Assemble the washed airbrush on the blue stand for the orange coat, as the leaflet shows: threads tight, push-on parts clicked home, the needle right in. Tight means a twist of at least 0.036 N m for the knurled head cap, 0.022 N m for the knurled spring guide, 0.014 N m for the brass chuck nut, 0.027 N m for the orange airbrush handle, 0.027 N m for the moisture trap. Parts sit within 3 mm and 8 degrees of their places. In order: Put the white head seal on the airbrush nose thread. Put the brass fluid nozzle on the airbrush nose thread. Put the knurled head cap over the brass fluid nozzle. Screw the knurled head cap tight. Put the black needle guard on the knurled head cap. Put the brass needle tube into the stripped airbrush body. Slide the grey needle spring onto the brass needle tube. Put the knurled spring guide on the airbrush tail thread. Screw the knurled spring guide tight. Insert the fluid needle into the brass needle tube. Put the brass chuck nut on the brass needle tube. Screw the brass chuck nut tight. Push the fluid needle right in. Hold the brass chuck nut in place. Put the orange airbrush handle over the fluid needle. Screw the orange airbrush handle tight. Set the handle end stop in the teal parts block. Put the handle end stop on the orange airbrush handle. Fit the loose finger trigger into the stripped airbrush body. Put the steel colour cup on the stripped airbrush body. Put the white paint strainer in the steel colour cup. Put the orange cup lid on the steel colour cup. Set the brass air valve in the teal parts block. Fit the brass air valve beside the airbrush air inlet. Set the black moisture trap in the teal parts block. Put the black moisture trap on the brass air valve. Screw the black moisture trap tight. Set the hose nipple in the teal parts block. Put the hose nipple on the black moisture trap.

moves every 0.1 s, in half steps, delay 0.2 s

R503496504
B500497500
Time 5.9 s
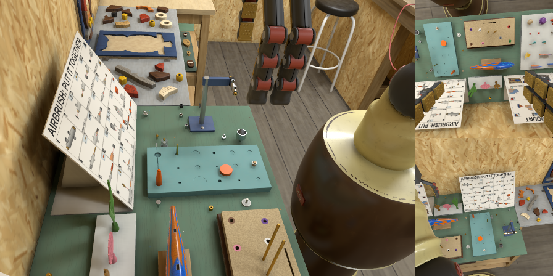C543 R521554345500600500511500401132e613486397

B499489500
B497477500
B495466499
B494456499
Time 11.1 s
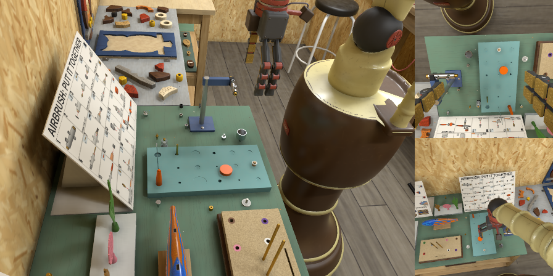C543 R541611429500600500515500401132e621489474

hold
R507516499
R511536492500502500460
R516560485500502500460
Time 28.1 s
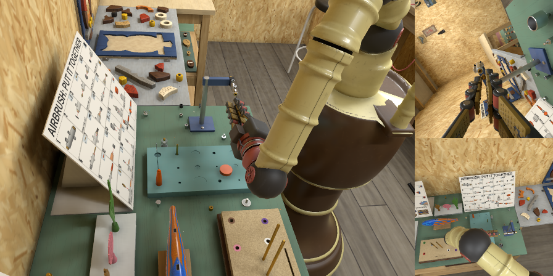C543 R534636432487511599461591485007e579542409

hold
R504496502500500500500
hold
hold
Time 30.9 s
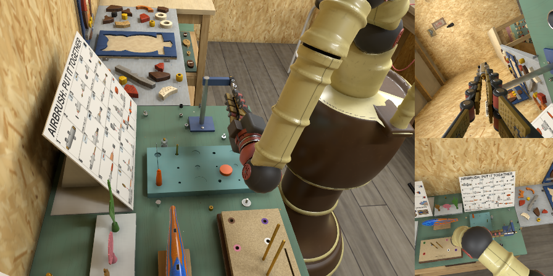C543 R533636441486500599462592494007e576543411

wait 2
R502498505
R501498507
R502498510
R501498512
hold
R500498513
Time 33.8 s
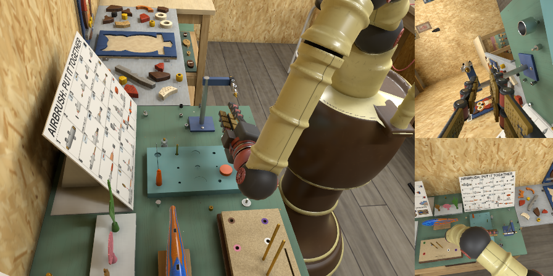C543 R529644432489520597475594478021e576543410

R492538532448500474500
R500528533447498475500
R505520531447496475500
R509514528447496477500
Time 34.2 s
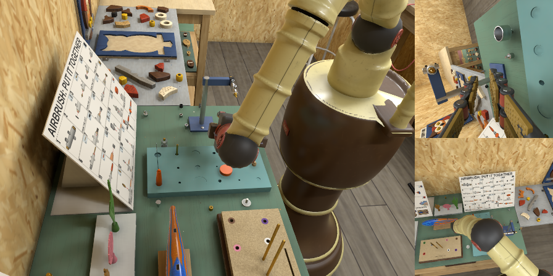C543 R525654437497552585493585447021e573535420

R509508524448496480500
R510506522448496480500
R511506518448494480500
R511508514447492482500
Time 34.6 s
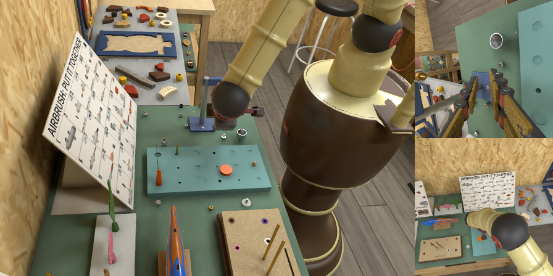C543 R526658442505579561507561421021e575521436

R510510511448492484500
R511512510448490484500
R508514506451490486500
R507516503459490489500
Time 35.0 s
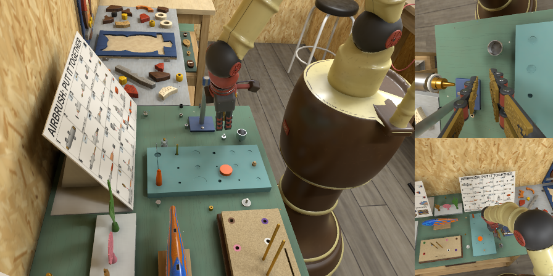C543 R528660445514594530518527405021e577512451

R508522502473494492500
R510526502485496495500
R506518501
hold
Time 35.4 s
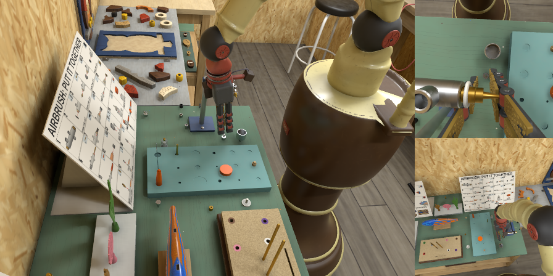C543 R529665445520598507524502403021e574511460

hold
hold
R503498504
hold
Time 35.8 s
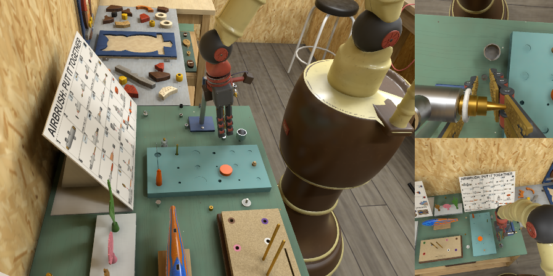C543 R530667445520598505525500403021e573513460

R499496502500500500504
R481490493504498502500
R459484488505496503500
R432482486505492504500
R412482494501490507500
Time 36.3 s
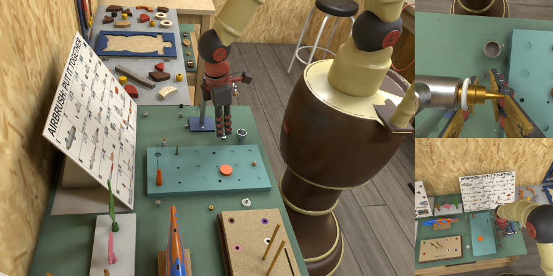C543 R527666444519598507526502403022e573513460

R399484508498488508500
R392486523496488509500
R393490536496490509500
R394492543495492511500
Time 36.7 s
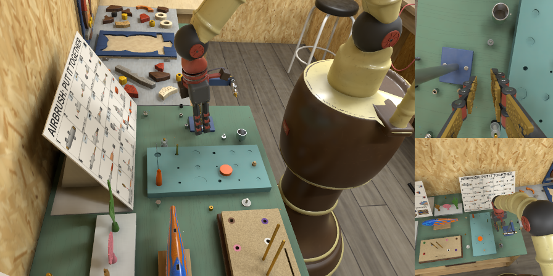C543 R509663444515598509532503405025e567516458

R399494550495492511500
R403494556493492510500
R408496561494492508500
R414500561496494509500
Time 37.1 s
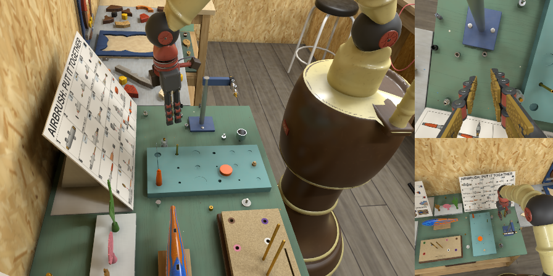C543 R487662452509599506538502407025e558521463

R425506556495496511500
R440510547495496511500
R465520532496496509500
R486528516
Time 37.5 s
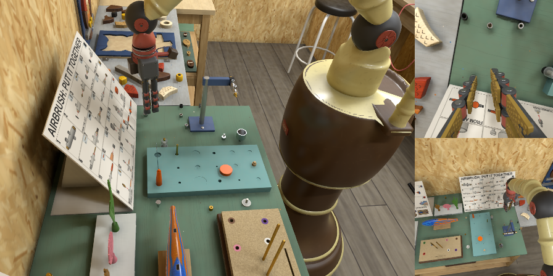C543 R470663464504600502541500409025e551527470

R499522506500500504500
hold
R502496501499500502500
hold
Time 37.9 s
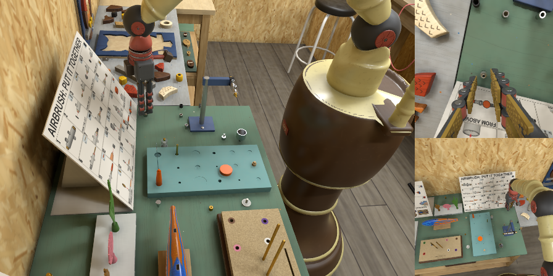C543 R466668467501600501543500410025e547531473

hold
R507508503
R509520504
R509526504
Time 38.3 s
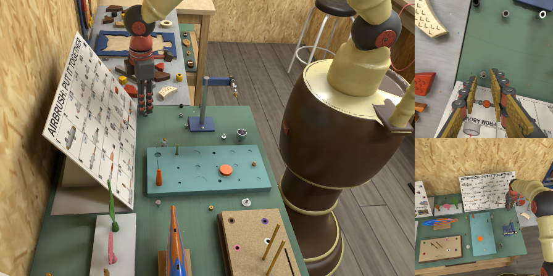C543 R467668467500600500543500410025e548531473

R505520504
R503512504
hold
R502498501
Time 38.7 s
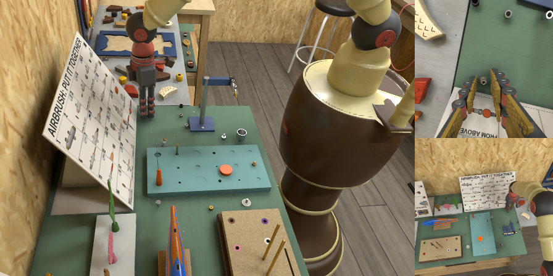C543 R468673467500600500543500410025e546533473

R502496501499500502485
hold
hold
hold
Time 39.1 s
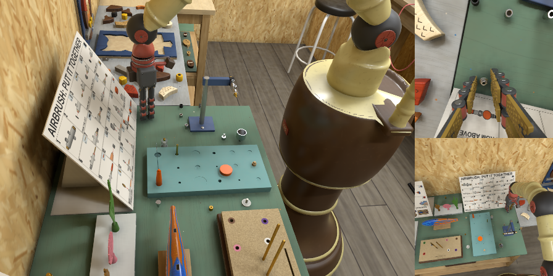C543 R468674467500600500543500410025e546534473

hold
hold
hold
R502496501500500500496
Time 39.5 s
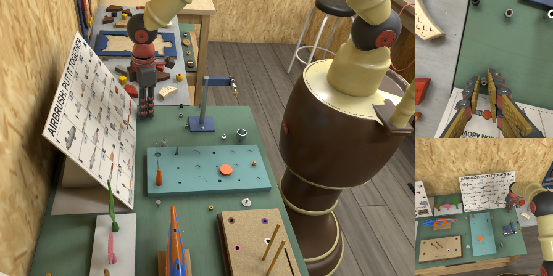C543 R468674467500600500543500410013e546534473

hold
R502496501500500500496
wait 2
R503478504
R504460502502498501500
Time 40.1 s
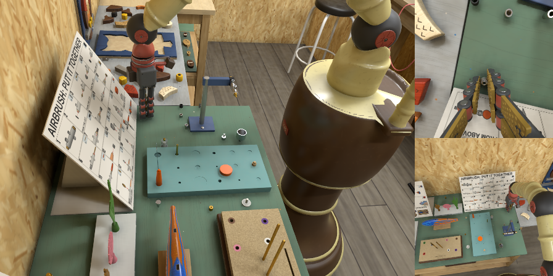C543 R468674467500600500543500410012e546534473

R506456501509490500500
R514470498520482496500
R527478489532472493500
R539480478542466491500
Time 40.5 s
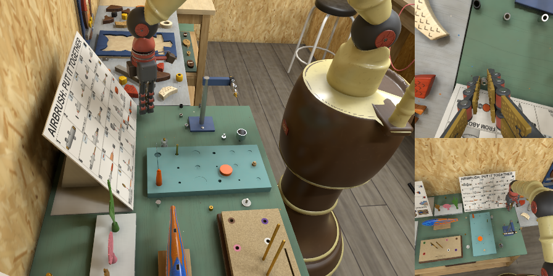C543 R468668467499600502545502411012e549530472

R556476469547464489500
R566470462551464486500
R573464457551466484500
R575462453551466482500
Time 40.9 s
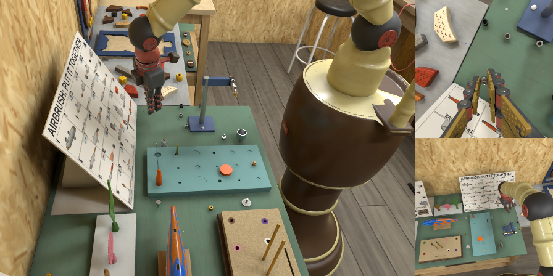C543 R475664463502596527564520425012e552528461

R576462451550468477500
R575460449551470475500
R576456447551472475500
R576452447551472475500
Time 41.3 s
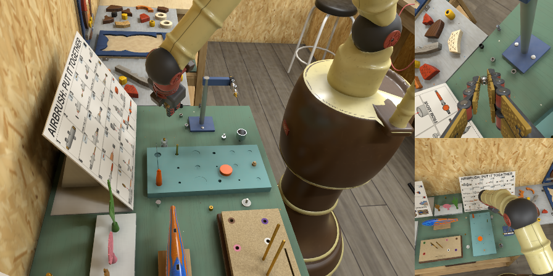C543 R488658455502583555580532449012e558528445

R581450450552472474500
R582450452553474472500
R587454455551474471500
R592456459550476468500
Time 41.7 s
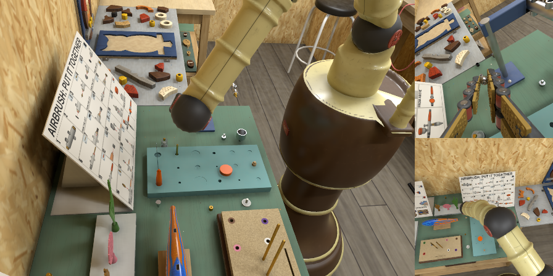C543 R505648443499555583594529482012e564533428

R595462467550478468500
R593468475547482469500
R583478488543486469500
R569486499538492471500
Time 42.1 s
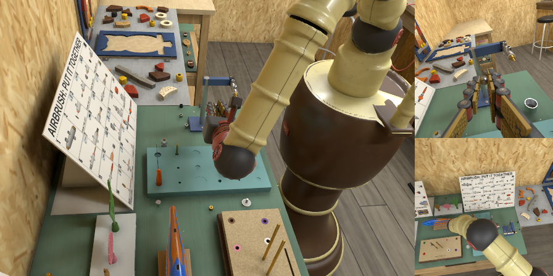C543 R522640434491525596599511506012e572538414

R541492517527496480500
R516496527514500489500
R502496523504500495500
R501498512501500498500
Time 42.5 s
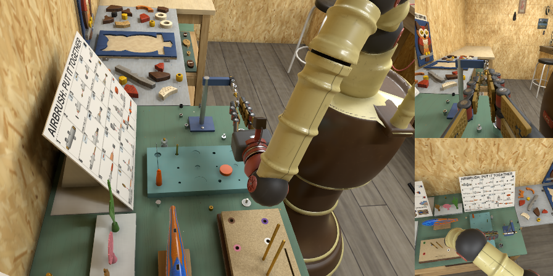C543 R536637432485502599598490515012e578544406

hold
hold
hold
R502496505
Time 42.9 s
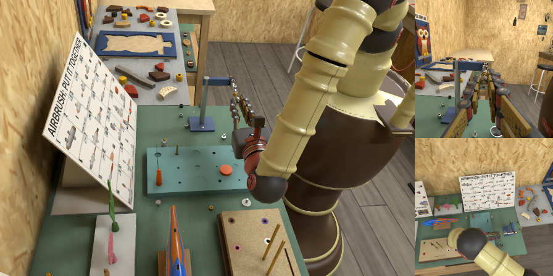C543 R536637435486500599598487514012e577544406

R503498508
R504498511
R504498511
R502496510
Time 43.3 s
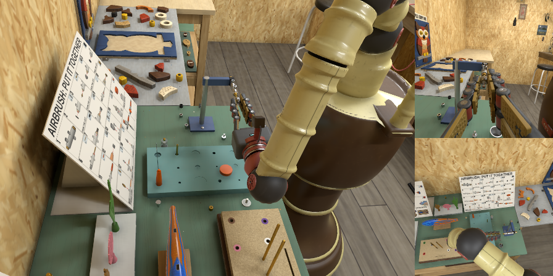C543 R536637436486500599598488514012e577544407

R500496509
R500496509
R500498509
R502498510
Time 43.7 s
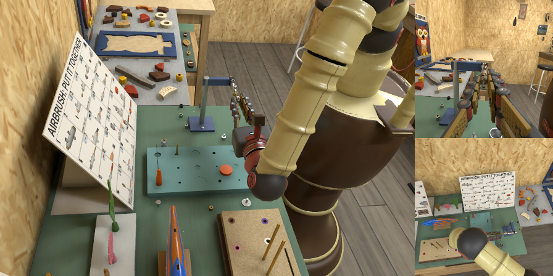C543 R536637437486500599598488514012e577544407

R501496512
R501496512
R502496510
R501498507
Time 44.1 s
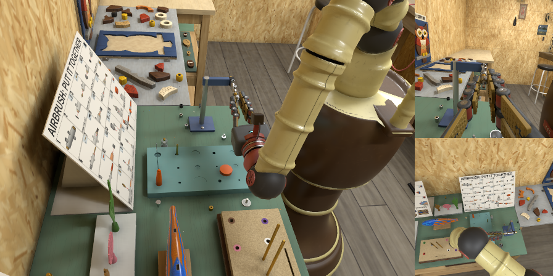C543 R536637439486500599598488514012e576544408

R501496507
R500496509
R501496512
R503496504
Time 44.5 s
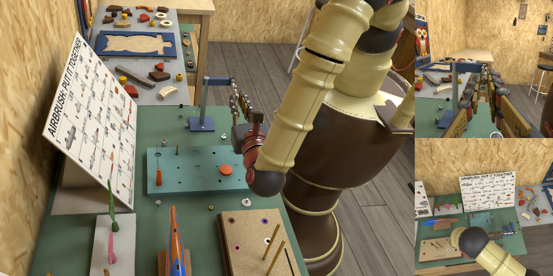C543 R535637440486500599598488514012e576543408

hold
R501498503
hold
hold
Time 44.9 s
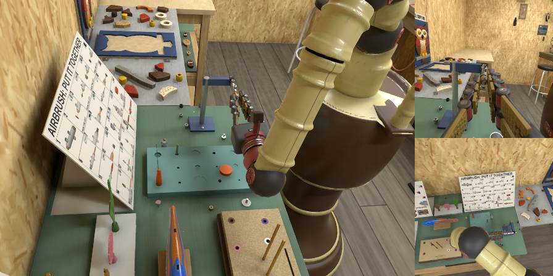C543 R536637440486500599598488514012e576543408

hold
hold
R502496505
R501496507
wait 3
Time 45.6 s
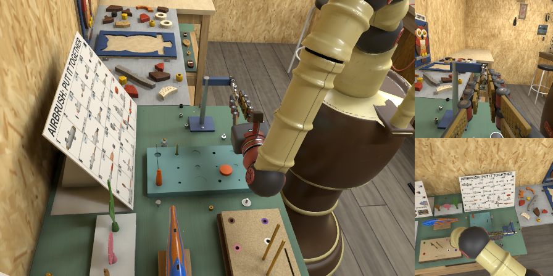C543 R535637440486500599598488514012e576543408

R502498510
R500498509
R500496509
hold
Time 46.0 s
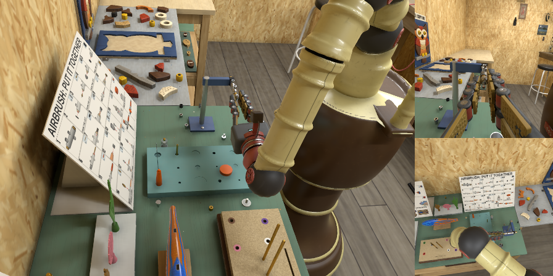C543 R535637440486500599598488514012e576543408

hold
R501494507
R503496508
R505496509
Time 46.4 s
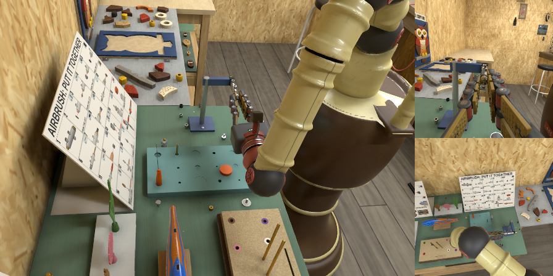C543 R535637440486500599598488514012e576543409

hold
R505500509
hold
R505500509
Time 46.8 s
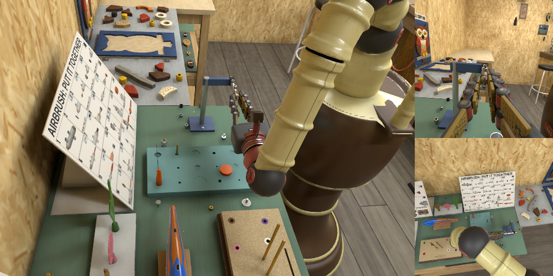C543 R535637440485500599598488515012e576543409

R503500508
R500502509
R498500508
R497498507
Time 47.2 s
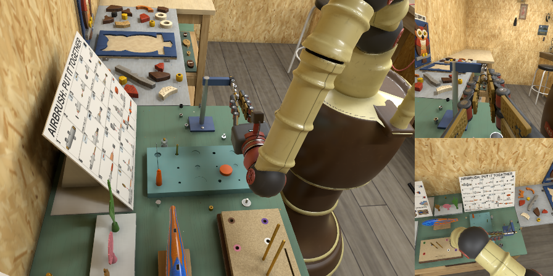C543 R536637440485500599598488515012e576543408

hold
R497496507500500500500
R497494507
R497494507
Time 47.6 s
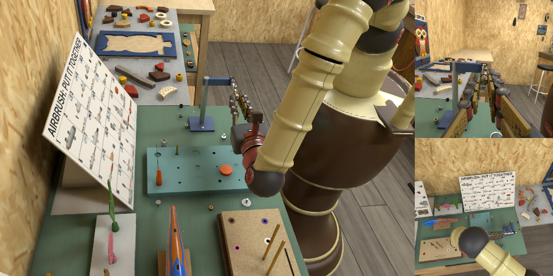C543 R535637440486500599598488514012e576544408

R498492508
R504498506
hold
R505498504
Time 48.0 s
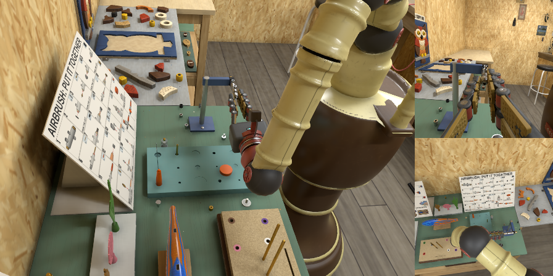C543 R535637441486500599598487514012e575543409

R502496505
R501496507
R501498507
R501498507
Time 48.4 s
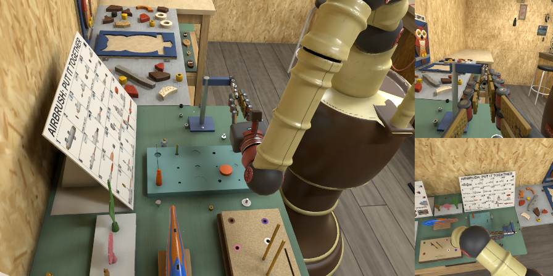C543 R535637441486500599598488514012e575543409

R500498509
hold
R501498512
hold
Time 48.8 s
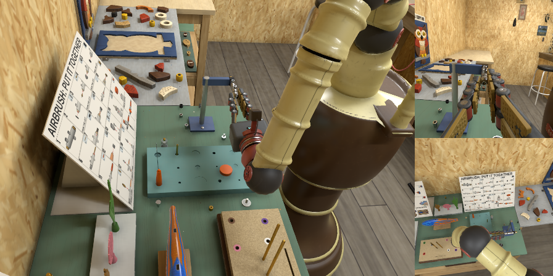C543 R535637442486500599598488514012e575543409

R501496512
hold
hold
hold
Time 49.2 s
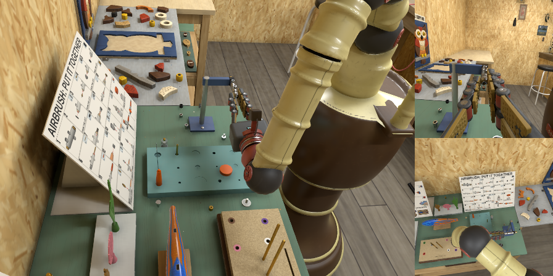C543 R535637442486500599598488514012e575543409

R503496504
hold
hold
hold
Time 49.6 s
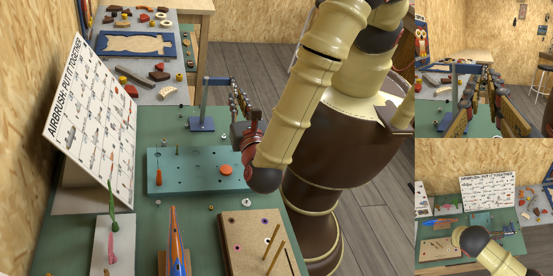C543 R535637442486500599598488514012e575543410

hold
hold
hold
hold
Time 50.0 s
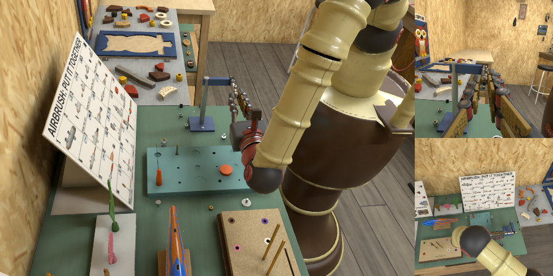C543 R535637442486500599598488514012e575543409

hold
hold
R503496504494500546500
R502496505486500591500
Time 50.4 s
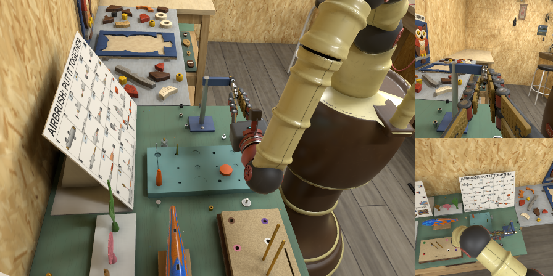C543 R535637442486500599598488514012e575543409

R502496505483500616500
R502496505483500616500
R503496504483500616500
R503496504483500616500
